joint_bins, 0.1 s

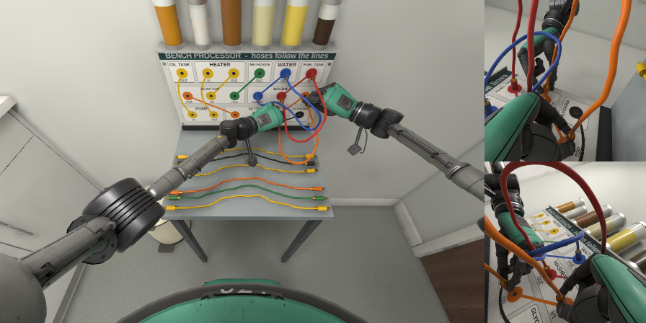R joints 46 45 -53 63 -13 44 41, 640 -211 167, 71 45 -54, 8 71 70, 1, tips 11 36 124, 16 59 126, 7 45 64, -10 43 56, -22 42 51. L joints 45 -1 -47 45 -54 21 46, 642 -126 90, 69 -38 -61, -6 82 -57, 2, tips 13 -35 125, 16 -57 126, 7 -45 62, -11 -43 56, -22 -42 51. Torso joints 312. Base. Head 0 50. Camera 102 0 579, 60 0 -80, 0 -100 0

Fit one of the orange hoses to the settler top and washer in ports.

129 127 128 126 128 129 128 0 128 128 128 128 128 128 128 128 128 128 128 128 128 128 128 129 126 129 125 129 129 126 0 128 128 128 128 128 128 128 128 128 128 128 128 128 128 128 128 128 128 128 128 128
